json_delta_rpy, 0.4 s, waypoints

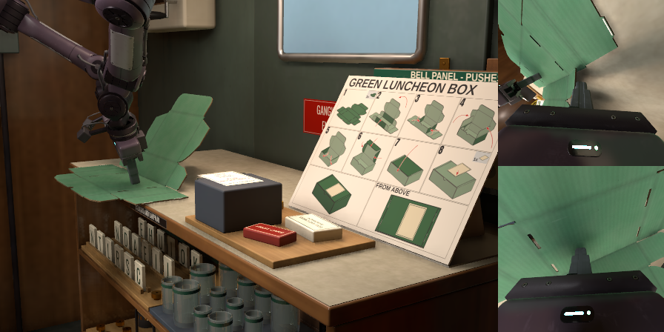R 452 -25 867, 28 28 -92, 12 94 32, 0. L 520 185 889, 3 -64 -76, 69 57 -45, 0. Base. Camera -57 -1397 1161, 51 84 -18, 86 -52 0

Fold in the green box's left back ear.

{"right": {"position": {"x": -0.8, "y": -0.5, "z": -5.3}, "rotation": {"roll": -0.2, "pitch": 0.2, "yaw": 0.0}}, "left": {"position": {"x": -26.8, "y": -14.2, "z": 12.0}, "rotation": {"roll": 2.7, "pitch": -14.7, "yaw": -12.7}}}
